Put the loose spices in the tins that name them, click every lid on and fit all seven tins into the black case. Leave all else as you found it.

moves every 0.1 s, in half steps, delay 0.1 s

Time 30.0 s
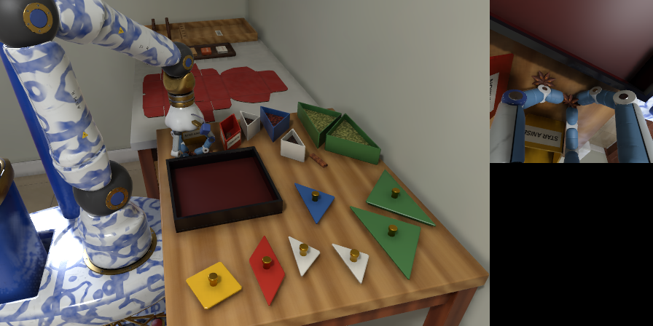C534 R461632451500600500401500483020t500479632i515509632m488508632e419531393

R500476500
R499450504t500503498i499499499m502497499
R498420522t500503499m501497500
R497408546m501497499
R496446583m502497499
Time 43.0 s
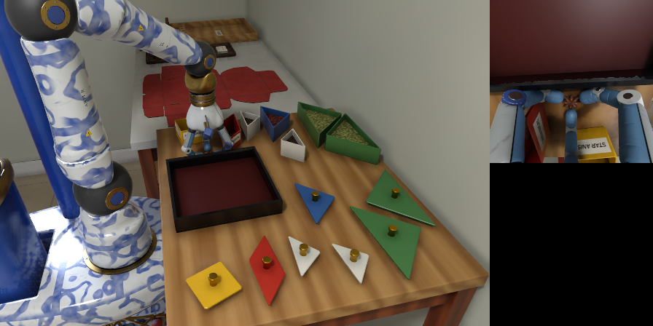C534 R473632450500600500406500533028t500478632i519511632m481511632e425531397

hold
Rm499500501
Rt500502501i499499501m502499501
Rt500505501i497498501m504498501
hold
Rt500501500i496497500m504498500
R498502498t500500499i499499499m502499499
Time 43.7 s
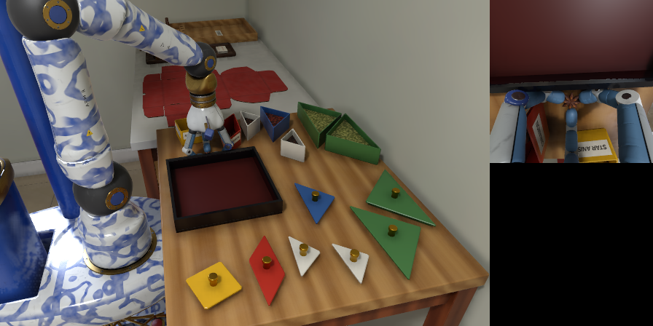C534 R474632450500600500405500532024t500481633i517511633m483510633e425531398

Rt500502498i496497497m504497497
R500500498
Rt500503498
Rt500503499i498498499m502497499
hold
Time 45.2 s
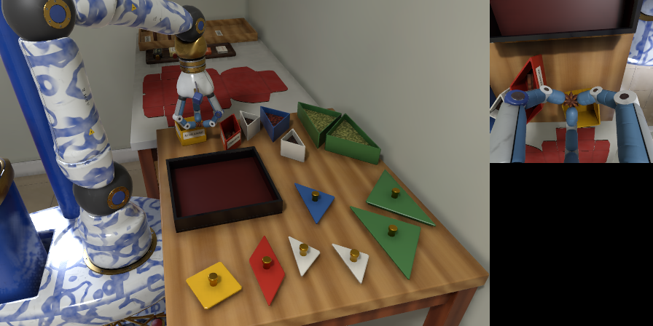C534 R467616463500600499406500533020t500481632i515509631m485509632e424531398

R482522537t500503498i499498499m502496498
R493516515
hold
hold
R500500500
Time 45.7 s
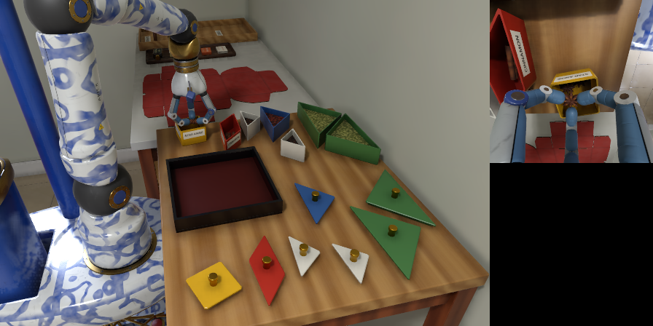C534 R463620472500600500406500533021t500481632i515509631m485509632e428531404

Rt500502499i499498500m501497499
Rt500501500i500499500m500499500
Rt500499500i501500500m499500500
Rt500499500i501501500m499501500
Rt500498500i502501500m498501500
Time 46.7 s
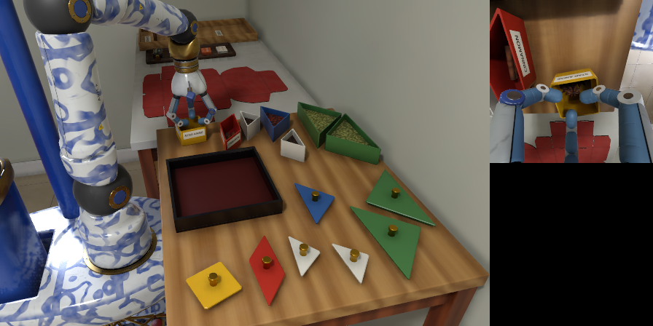C534 R463620472500600500406500533031t500476633i519512632m480512632e428531404

hold
R500498500
R501494496
R504488480
R506486458
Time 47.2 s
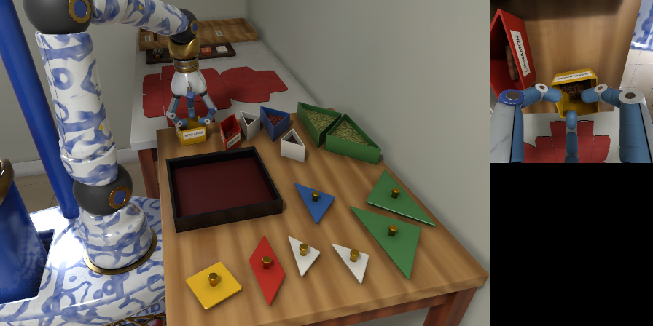C534 R463619472500600500406500533034t500475633i521512633m479513633e428531403

R513488425500504500500
R516492397500512500500
R519496383500520500500
R519498381498526502500
R523500382498530502500
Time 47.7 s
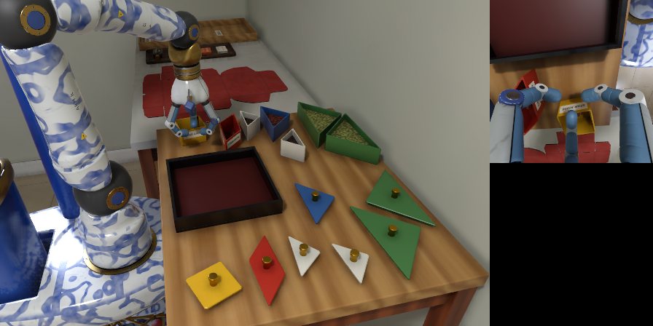C534 R466617451500600502409500541034t500475633i521512633m479513633e417532390

R527500383498532500500
R535500385496534499500
R541500386496534499500
R537500385496534499500
R529500383498534500500
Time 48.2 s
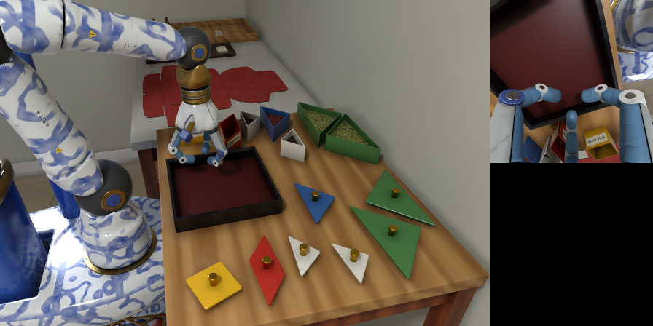C534 R475617421500600502425499566034t500475633i521512633m479513633e406535381

R517500381498534500500
R507500379496536499500
R499502380496536499500
R499504380496534501500
R506506377496530501500
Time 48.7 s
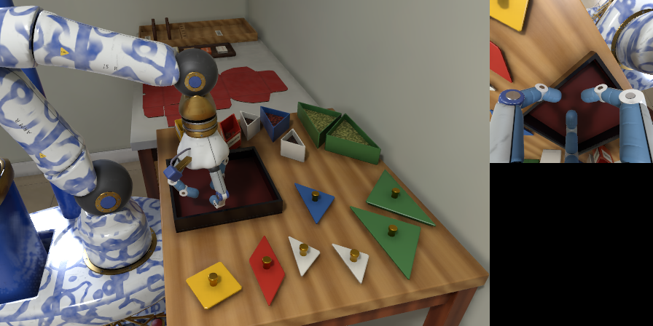C534 R479617390500600502449498586034t500475633i521512633m479513633e400537382

R514508376496528499500
R518510377496520499500
R516514385496512501500
R514518409
R510518441
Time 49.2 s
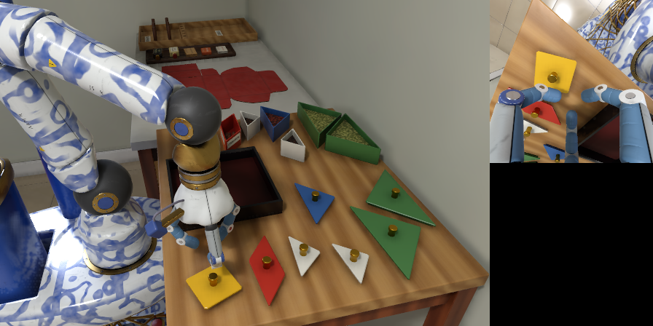C534 R482620358500600502468498595034t500475633i521512633m479513633e410533385

R506512471496502499500
hold
hold
R500498498
R500500498t500504500i498499500m502498500
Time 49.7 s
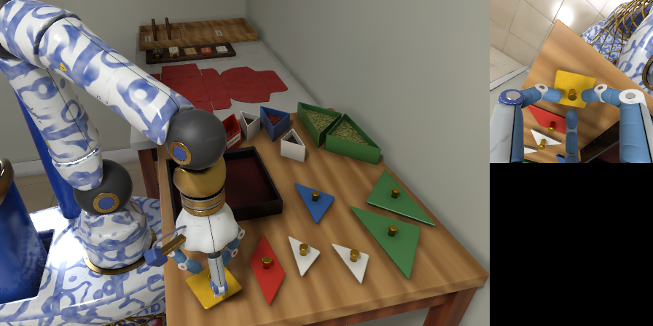C534 R483623350500600501469499595034t500475633i521512633m479513633e417532387

R502510502t500506500i496497500m504497500
R501522504m504497500
R501528504t500504500i496497500m505497500
R502530502t500503500i495498500m505497500
R502522500t500503500i495498500m505497500
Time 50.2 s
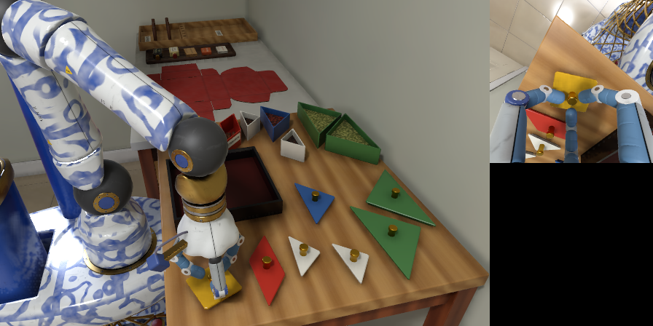C534 R483626351500600501469499595023t500481633i517510633m483510633e419532387

R500512500t500503500i495498500m505497500
Rt500504500i496497500m505497500
Rt500504500i496497500m505497500
Rt500504500i500500499m501500500
Rt500500499i498500499m502500499
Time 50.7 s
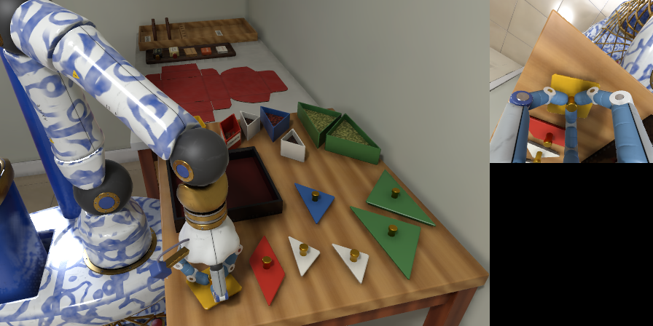C534 R483629351500600501469499595011t500486633i512507633m489506633e421531388

Rt500507495i489494492m511494492
Rt500513489i480489483m519489482
R500496502t500518486i476486476m524486476
R500482510t500517487i477487477m523487477
R497466528
R488456561
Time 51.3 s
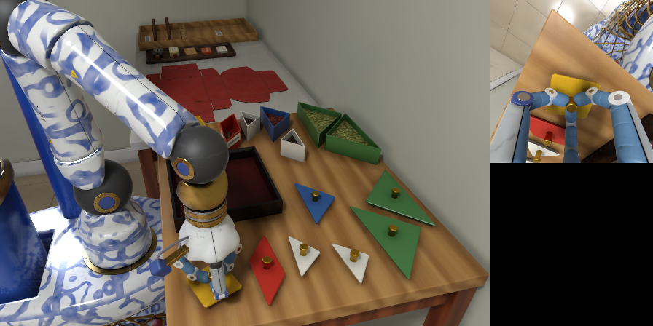C534 R483628352500600500469499595008t500488632i511506632m490505632e419532388

R482454592500502500500
R480456612502504500500
R480460620502506500500
R482466623502508500500
R484470625504508501500e478506510
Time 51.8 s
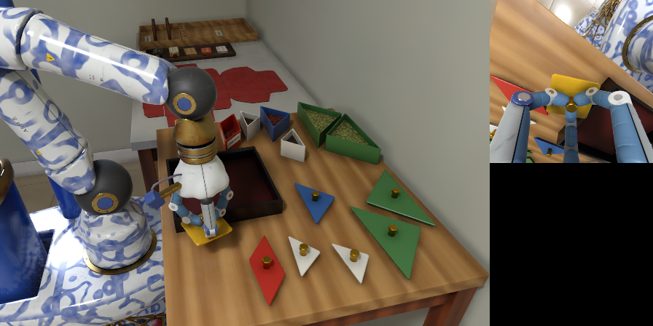C534 R479616376500600499472501596007t500488632i511506632m490505632e400536384

R493480627504508501500e499498516
R499488630504508501500
R499494630504508503500
R491498629504508503500
R479502628504508501500
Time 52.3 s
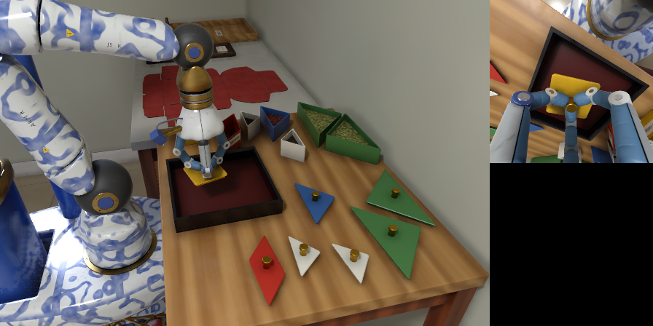C534 R476611409500600498480502598007t500488632i511506632m490505632e400536387

R467502626504508501500
R457500624504508501500
R455502624504508501500
R461502625506508501500
R469502626506506503500
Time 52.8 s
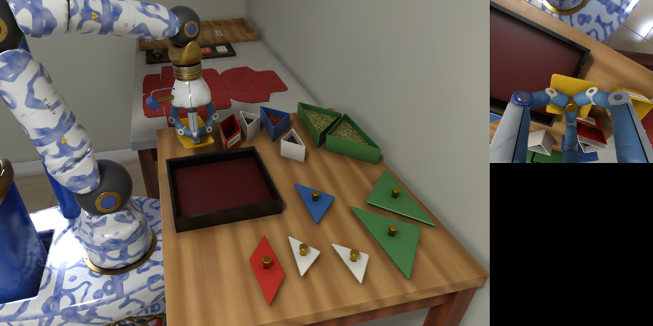C534 R467612441501600497487503599007t500488632i511506632m490505632e407533391

R476502624504504503500
R479506616
R484512591
R488516561
R494512529
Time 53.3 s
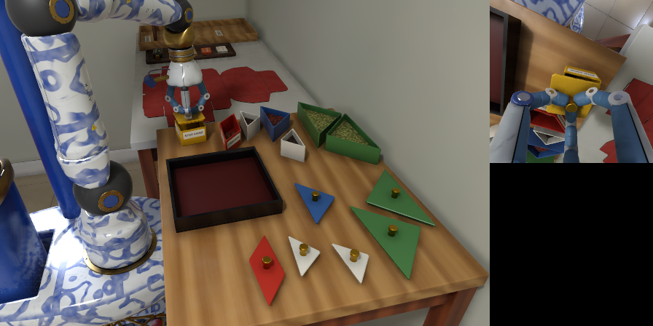C534 R461613471501600498491502600007t500488632i511506632m490505632e424531403

R498504510
hold
hold
R503502494
R504502489
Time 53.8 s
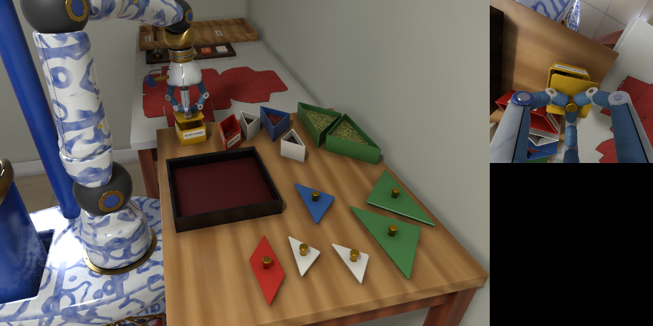C534 R460615475500600499490501600007t500488632i511506632m490505632e426531405

R502504488
R502508492
R501512496
R500512498
R500510500
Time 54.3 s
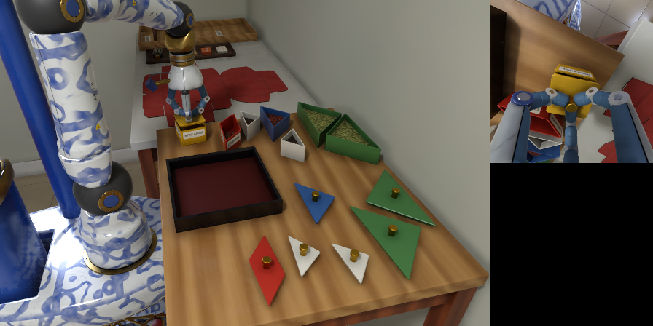C534 R461617473500600499491501600007t500488632i511506632m490505632e425531404

R500510500
R500510500
R500510500
R500512500
R500512500m524488477
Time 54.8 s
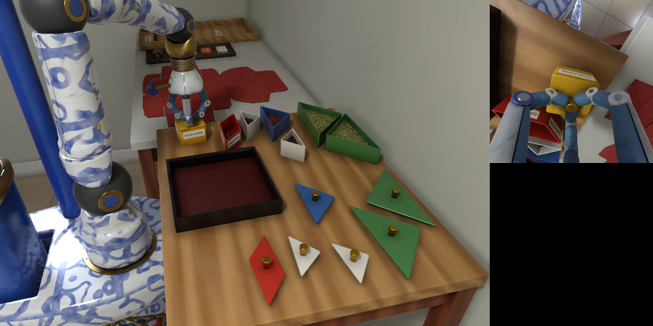C534 R461620473500600499491501600007t500488632i511506632m490505632e426531404

R500518500
R500522500
hold
hold
R500512500t500513491i481489485m519490484
R500506500t500505498i493496496m507496496
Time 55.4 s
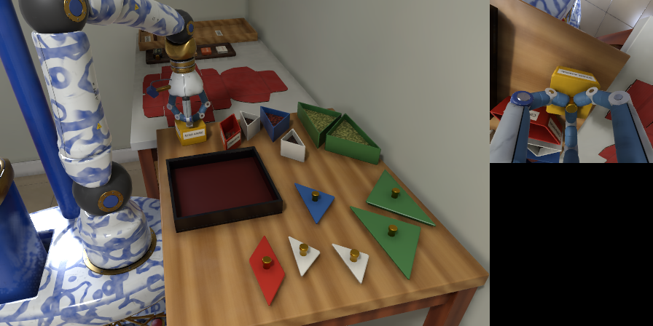C534 R461620473501600500491500600008t500488631i511506631m490505631e426531405

R500504500t500499500i499500500m501500500
R500502500i501501500m499501500
R500498500t500498500i502501500m498501500
R500492500t500497500i502501500m498501500
R500476500t500494500i505503500m494504500
R501462496t500489500i509506500m489507500
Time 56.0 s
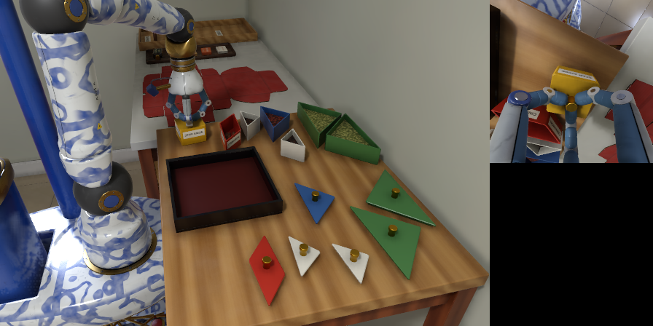C534 R461619473500600499490501600014t500484632i513507632m488506632e426531404

R506466479
R517478456t500496501i505503501m495503501
R531488425i501501501
R541492396
R546496381
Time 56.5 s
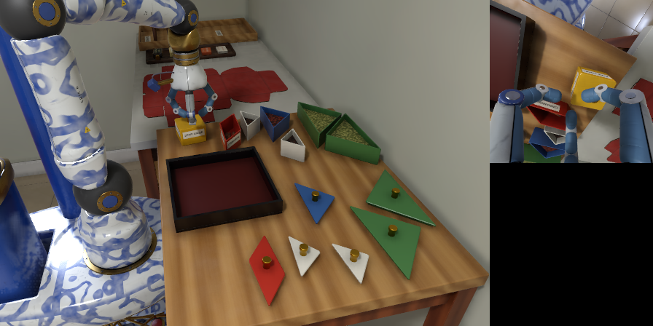C534 R466612461500600500491500600033t500476632i521512633m479512633e419531399

R547500375
R549502373
R549502373
R549500373
R547500373
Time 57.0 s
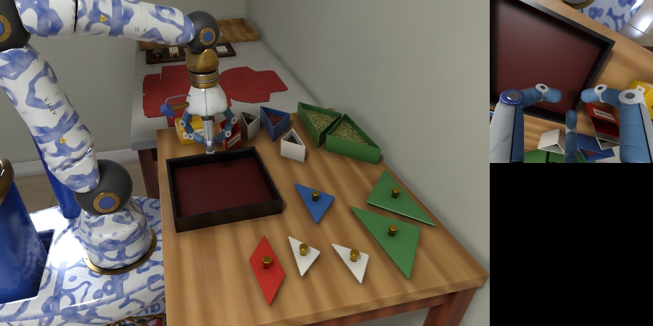C534 R478612428499600501490499600032t500476633i521512633m479512633e408533392

R547502373
R549504373
R550506371
R549510373
R549516373
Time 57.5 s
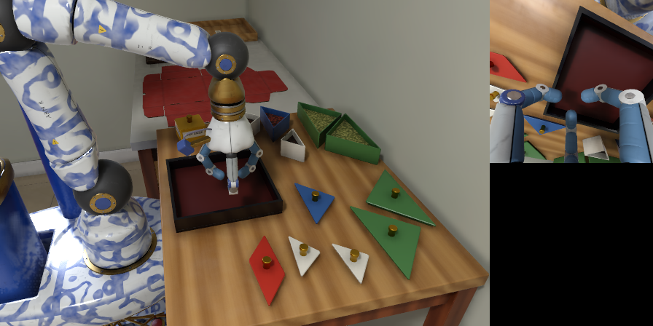C534 R491613395499600502490498600032t500476633i521512633m479512633e412532392

R549524375
R547528377
R543532384
R534532411
R521528443
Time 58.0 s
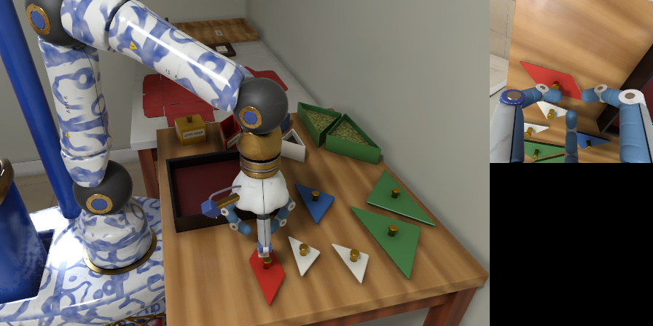C534 R504620364499600502490498600032t500476633i521512633m479512633e433531395

R512516472
R504506491496502499500
hold
R500500500
R500502500t500503500i498498500m503499500
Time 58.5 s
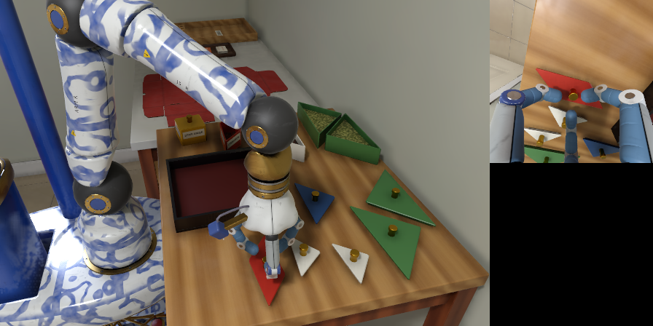C534 R506623358499600500491500600032t500476633i521512633m479512633e440532395

R499512504t500505500i496497500m505498500
R501522506t500505500i496497500
R501528504t500504500i495497500m504497500
R502530502t500503500i495498500m504497500
R500522500t500503500i495498500m504497500
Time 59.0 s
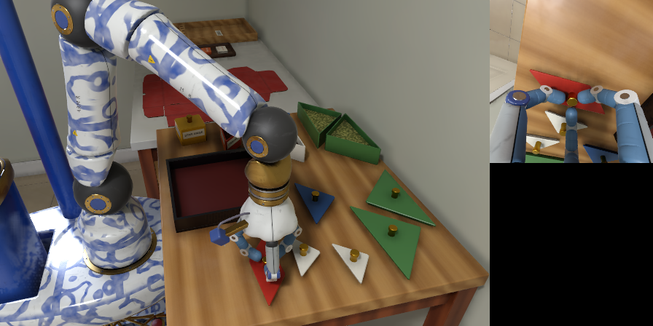C534 R506628359499600500491500600021t500482633i516509633m484509633e441532396

R500510500t500504500i495497500m505497500
R500504500t500504500i496497500m505497500
Rt500504500i500499500
Rt500504500i501500500m504498500
Rt500503498i495497497m505497497
Rt500509493i485491489m513492489
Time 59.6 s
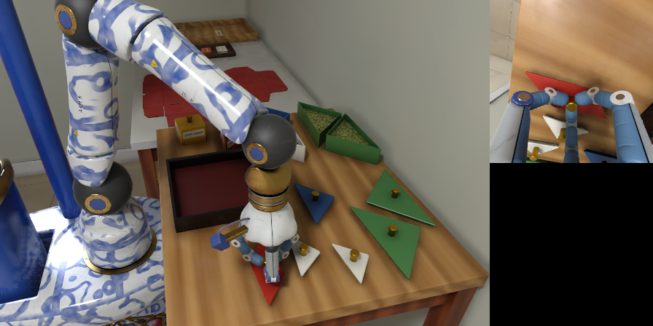C534 R506630359499600500491500600010t500487633i513508633m490506633e443532396

Rt500515487i477486479m520488479
R500498502t500516486i476486477m522488477
R499482506t500516487m522488478
R497460518
R493440546
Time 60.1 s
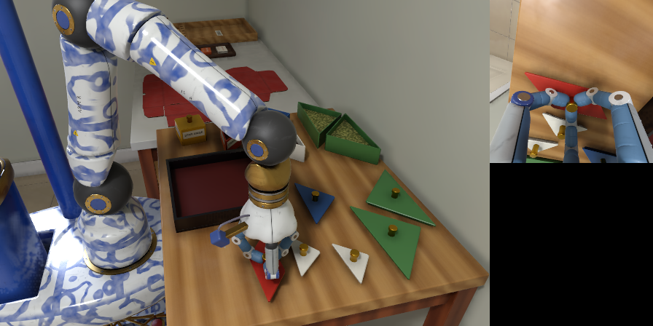C534 R505627360499600500491500600008t500488631i511507632m491505632e441532396

R489430575
R485440599502502500500
R482456613502504500500
R482474621502504500500
R482486625502504500500
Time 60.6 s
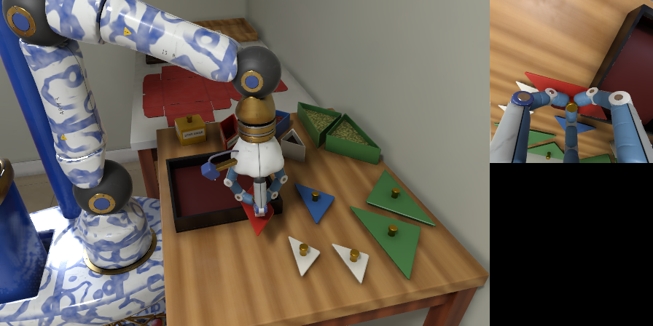C534 R502613384500600499493501600008t500488632i511507632m491505632e425531395

R482496625502506500500
R481500627
R481500629504504501500
R481500629504504501500
R481502627502504500500
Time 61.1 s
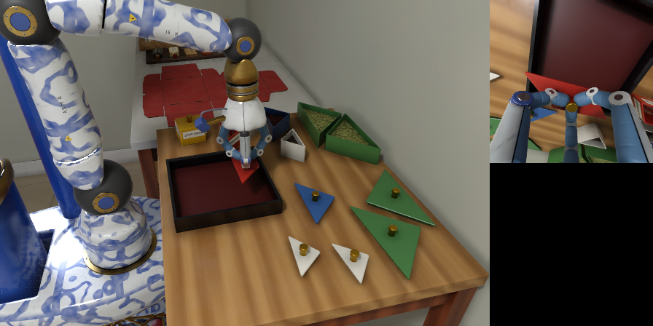C534 R496612417501600499497501600008t500488632i511507632m491505632e420531395

R481502627502504500500
R481502627502504500500
R481502627504504501500
R482504625
R484506615
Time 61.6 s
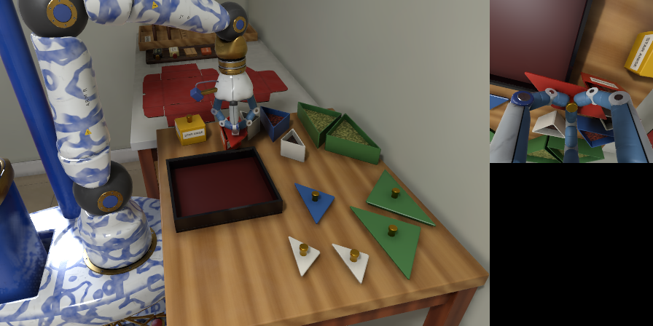C534 R491612450501600499501501600008t500488632i511507632m491505632e427531401

R487512589
R491516557
R497510528502502500500
hold
R500500502502500500500
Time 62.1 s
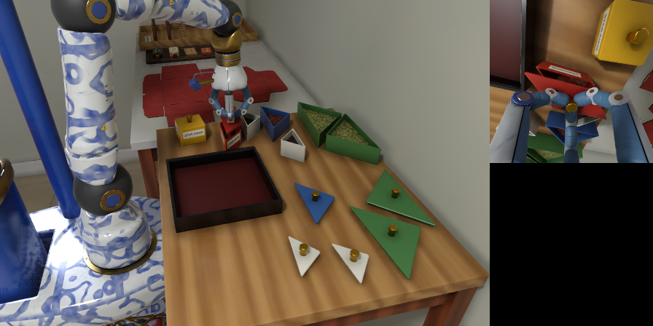C534 R488614467501600499502501600008t500488632i511507632m491505632e436531408

hold
R500502500
R498504502
R493506505500500502500
R493508505
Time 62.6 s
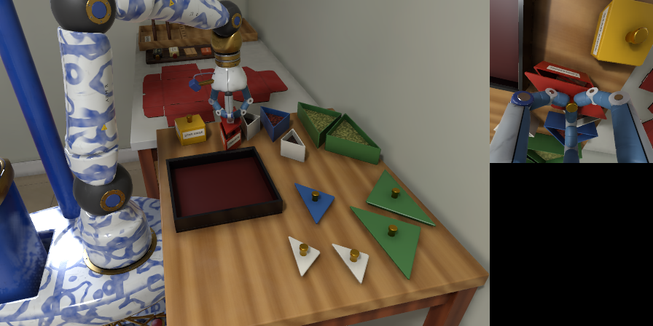C534 R488615467501600500502500600008t500488632i511507632m491505632e436531408

R495510503
R498510500
R500510500m523489478
R502510500
R500510500
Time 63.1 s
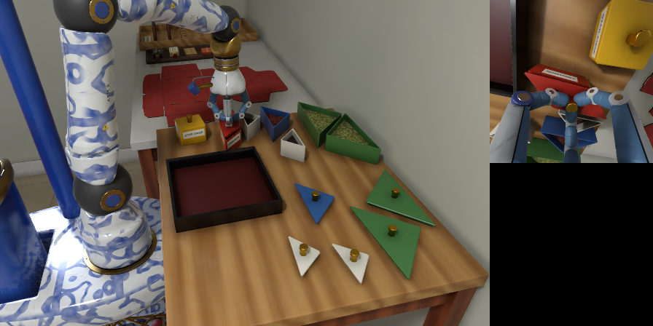C534 R487618468500600500502500600008t500488631i511507632m491505632e436532409

R500510498
R500510498
R500512500
R500516500
R500520500
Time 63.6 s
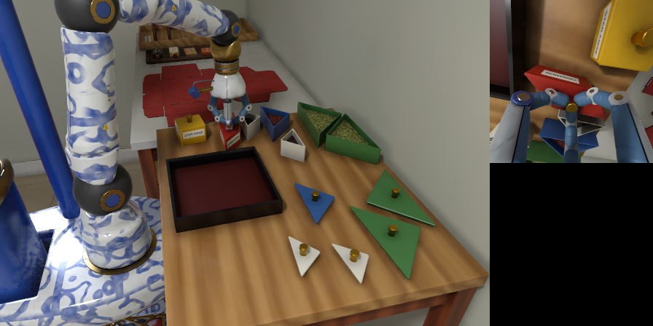C534 R487620467500600500502500600008t500488631i511507632m491505631e437532409

R500522500i477486478m522487478
R500524500
hold
hold
hold
